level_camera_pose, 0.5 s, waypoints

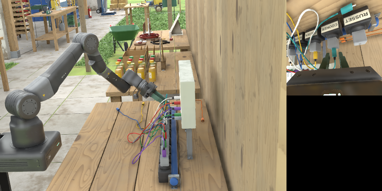R 63 663 1939, 76 55 -34, 41 -1 91, 28. Base. Camera 794, -2 31 95, 100 7 0
R516666735576555466541499591028 B500500500

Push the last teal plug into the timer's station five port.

R507671749564575484522502598068
